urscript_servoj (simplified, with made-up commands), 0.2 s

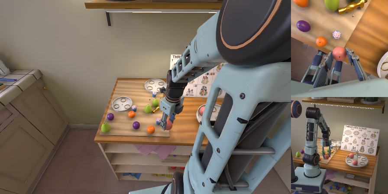R joints 20 7 12 131 -2 42 -39, 362 -52 87, 0 0 -100, 53 -85 0, 49. Torso joints 328. Base. Camera 2 122 621, 73 -11 -67, -15 -99 0
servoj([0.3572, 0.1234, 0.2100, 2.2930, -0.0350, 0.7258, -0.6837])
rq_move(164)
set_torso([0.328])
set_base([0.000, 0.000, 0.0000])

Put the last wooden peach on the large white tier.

servoj([0.4081, 0.1141, 0.1696, 2.2202, -0.0231, 0.8077, -0.7355])
rq_move(178)
